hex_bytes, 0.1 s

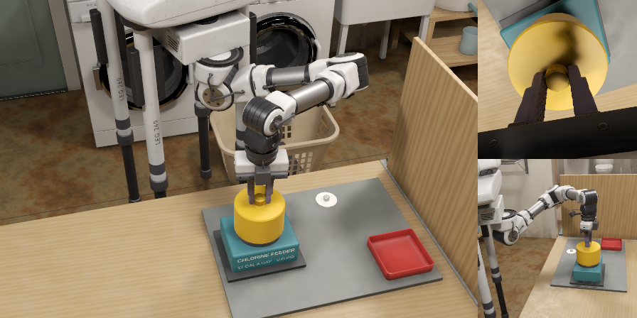R 44 918 952, -1 100 0, 100 1 8, 26. Base. Camera 1110, 0 65 76, 100 0 0

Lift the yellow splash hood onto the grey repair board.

8017FF7288007FF7BEE30800800800
